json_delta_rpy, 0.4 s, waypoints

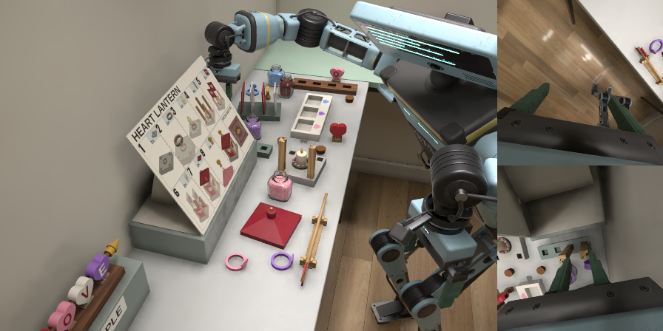R 629 -383 174, 5 12 -99, 87 -49 -1, 33. L 418 436 268, 0 0 -100, 0 -100 0, 110. Base. Camera 803 856 889, -16 -77 -61, -97 22 -3

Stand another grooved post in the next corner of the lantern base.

{"right": {"position": {"x": 9.1, "y": -2.7, "z": -57.3}, "rotation": {"roll": -0.3, "pitch": -0.5, "yaw": -0.5}}, "left": {"position": {"x": -0.1, "y": 0.0, "z": 0.0}}, "base": {"forward": 0.0, "left": -0.1, "turn_left": 0.0}}
